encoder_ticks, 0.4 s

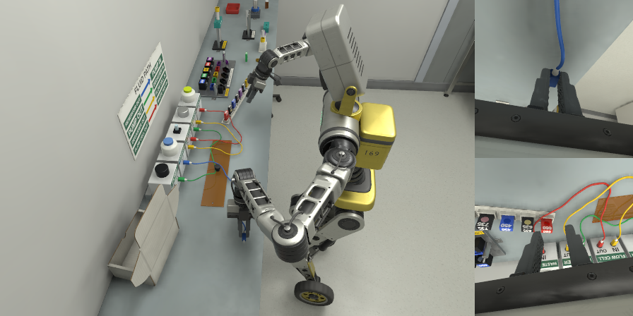R joints 98 74 -92 124 82 -73 34, 434 -271 159, 40 12 -91, -29 96 0, 32. L joints 91 73 -105 128 72 -102 158, 311 363 58, -8 41 -91, -98 -21 0, 13. Torso joints 408. Base. Camera 168 928 1047, 18 -66 -72, -97 -24 -3
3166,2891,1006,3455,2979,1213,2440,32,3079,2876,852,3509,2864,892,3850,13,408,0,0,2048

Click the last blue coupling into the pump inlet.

3164,2891,1005,3456,2976,1216,2441,32,3156,2822,873,3536,2888,862,3707,0,410,0,0,2048
